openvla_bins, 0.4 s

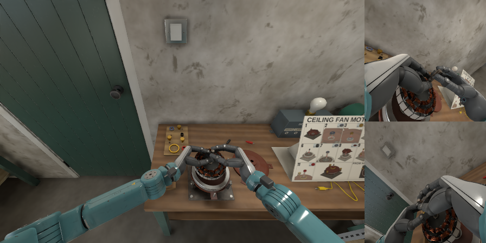R 115 112 502, -93 -13 34, 34 -64 69, 5, tips 14 35 124, 28 54 125, 4 56 125. L 104 134 527, 99 10 9, 0 68 -73, 5, tips 14 -35 124, 22 -55 126, 3 -57 125. Base. Head 0 43. Camera 631, 0 -73 -68

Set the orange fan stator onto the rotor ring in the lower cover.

136 144 144 128 128 128 0 129 129 127 128 128 128 128 128 128 136 144 144 128 128 128 0 128 128 128 128 128 128 128 128 128 128 128 128 128 128
